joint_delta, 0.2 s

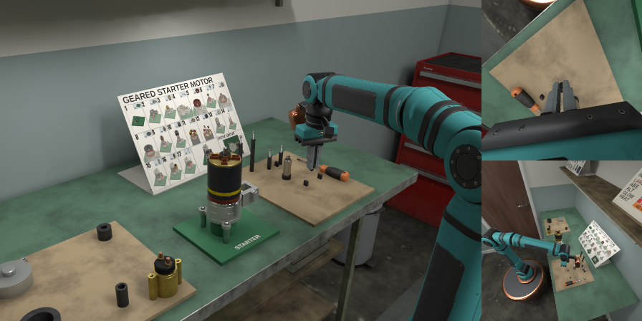R joints 34 -7 106 0 81 -4, 492 -296 108, 0 -1 -100, 50 87 -1, 7. Base. Camera 8 739 654, 52 -73 -44, -80 -59 4

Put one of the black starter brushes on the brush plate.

R444480487505534445494 B500500500
